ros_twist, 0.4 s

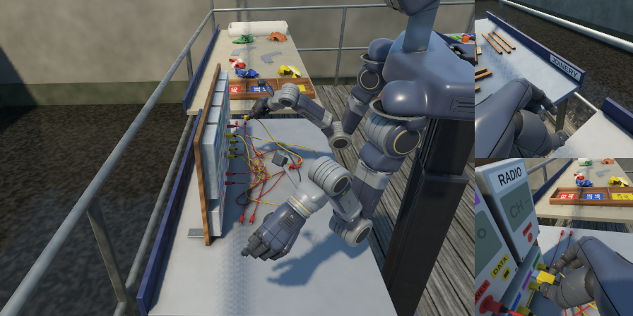R 540 -267 217, 66 9 -75, 18 -98 4, 4, tips 20 34 124, 16 60 125, 7 45 63, -10 43 56, -22 42 51. L 379 461 242, 61 -8 -79, -17 -98 -3, 15, tips 15 -26 124, 15 -68 126, 6 -44 74, -10 -40 66, -21 -39 59. Base. Camera 252 985 809, 23 -82 -53, -97 -25 -3

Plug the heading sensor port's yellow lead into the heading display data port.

right_twist: {linear: {x: 0.055, y: 0.013, z: -0.017}, angular: {x: 0.00, y: 0.00, z: 0.00}}
right_gripper: {position: 0.000}
right_thumb: {thumb_x: -0.001, thumb_y: -0.001, thumb_z: 0.000}
right_index: {index_x: -0.001, index_y: 0.002, index_z: 0.000}
right_middle: {middle_x: 0.000, middle_y: 0.000, middle_z: 0.000}
right_ring: {ring_x: 0.000, ring_y: 0.000, ring_z: 0.000}
right_little: {little_x: 0.000, little_y: 0.000, little_z: 0.000}
left_twist: {linear: {x: 0.000, y: 0.000, z: 0.000}, angular: {x: 0.00, y: 0.00, z: 0.00}}
left_gripper: {position: 0.014}
left_thumb: {thumb_x: 0.000, thumb_y: 0.000, thumb_z: 0.000}
left_index: {index_x: 0.000, index_y: 0.000, index_z: 0.000}
left_middle: {middle_x: 0.000, middle_y: 0.000, middle_z: 0.000}
left_ring: {ring_x: 0.000, ring_y: 0.000, ring_z: 0.000}
left_little: {little_x: 0.000, little_y: 0.000, little_z: 0.000}
cmd_vel: {linear: {x: 0.000, y: 0.000}, angular: {z: 0.000}}
